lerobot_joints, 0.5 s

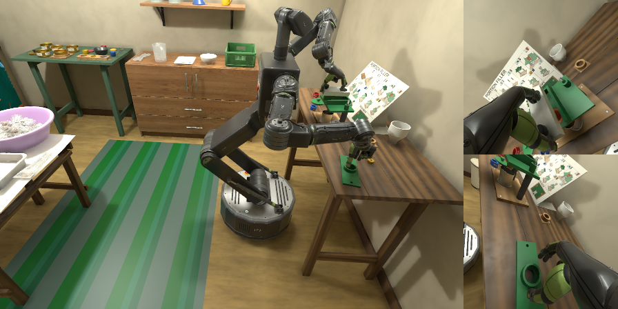R joints 102 106 -102 118 109 -61 -38, 326 -403 856, 0 1 -100, 71 70 1, 64, tips 15 7 125, 23 86 125, 7 87 125, -10 40 66, -21 39 60. L joints 134 9 -93 126 97 -92 110, 305 -1 1003, 2 19 -98, -100 0 -2, 79, tips 15 3 125, 24 -91 126, 6 -90 125, -10 -43 56, -22 -42 51. Torso joints 307. Base. Camera -157 -1244 1476, -2 80 -60, 100 5 3
{"right_j1.pos": 102.0, "right_j2.pos": 106.2, "right_j3.pos": -101.9, "right_j4.pos": 118.2, "right_j5.pos": 109.1, "right_j6.pos": -60.7, "right_j7.pos": -37.7, "right_grip.pos": 67, "right_thumb_x.pos": 14.7, "right_thumb_y.pos": 7.3, "right_thumb_z.pos": 124.7, "right_index_x.pos": 23.5, "right_index_y.pos": 86.1, "right_index_z.pos": 125.4, "right_middle_x.pos": 6.6, "right_middle_y.pos": 86.6, "right_middle_z.pos": 125.1, "right_ring_x.pos": -9.7, "right_ring_y.pos": 40.5, "right_ring_z.pos": 65.9, "right_little_x.pos": -21.5, "right_little_y.pos": 38.9, "right_little_z.pos": 59.7, "left_j1.pos": 134.3, "left_j2.pos": 9.4, "left_j3.pos": -93.4, "left_j4.pos": 125.8, "left_j5.pos": 96.8, "left_j6.pos": -92.4, "left_j7.pos": 109.8, "left_grip.pos": 82, "left_thumb_x.pos": 15.2, "left_thumb_y.pos": 3.2, "left_thumb_z.pos": 124.9, "left_index_x.pos": 23.6, "left_index_y.pos": -90.6, "left_index_z.pos": 125.9, "left_middle_x.pos": 5.9, "left_middle_y.pos": -90.4, "left_middle_z.pos": 125.2, "left_ring_x.pos": -9.8, "left_ring_y.pos": -42.7, "left_ring_z.pos": 55.8, "left_little_x.pos": -21.8, "left_little_y.pos": -41.9, "left_little_z.pos": 50.6, "t1.pos": 307.2, "forward.pos": 0.0, "left.pos": 0.0, "turn_left.pos": 0.0}

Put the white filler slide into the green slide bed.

{"right_j1.pos": 101.2, "right_j2.pos": 106.3, "right_j3.pos": -102.9, "right_j4.pos": 118.3, "right_j5.pos": 108.4, "right_j6.pos": -59.2, "right_j7.pos": -38.5, "right_grip.pos": 67, "right_thumb_x.pos": 14.7, "right_thumb_y.pos": 7.4, "right_thumb_z.pos": 124.5, "right_index_x.pos": 24.1, "right_index_y.pos": 86.0, "right_index_z.pos": 125.5, "right_middle_x.pos": 6.6, "right_middle_y.pos": 86.7, "right_middle_z.pos": 125.1, "right_ring_x.pos": -9.7, "right_ring_y.pos": 40.6, "right_ring_z.pos": 65.4, "right_little_x.pos": -21.1, "right_little_y.pos": 39.0, "right_little_z.pos": 59.2, "left_j1.pos": 133.5, "left_j2.pos": 9.0, "left_j3.pos": -94.3, "left_j4.pos": 126.7, "left_j5.pos": 95.6, "left_j6.pos": -91.8, "left_j7.pos": 111.4, "left_grip.pos": 66, "left_thumb_x.pos": 15.1, "left_thumb_y.pos": -8.1, "left_thumb_z.pos": 126.4, "left_index_x.pos": 22.8, "left_index_y.pos": -84.3, "left_index_z.pos": 126.7, "left_middle_x.pos": 6.4, "left_middle_y.pos": -81.9, "left_middle_z.pos": 124.8, "left_ring_x.pos": -9.9, "left_ring_y.pos": -42.1, "left_ring_z.pos": 55.9, "left_little_x.pos": -21.5, "left_little_y.pos": -41.9, "left_little_z.pos": 50.5, "t1.pos": 307.3, "forward.pos": 0.0, "left.pos": 0.1, "turn_left.pos": 0.0}
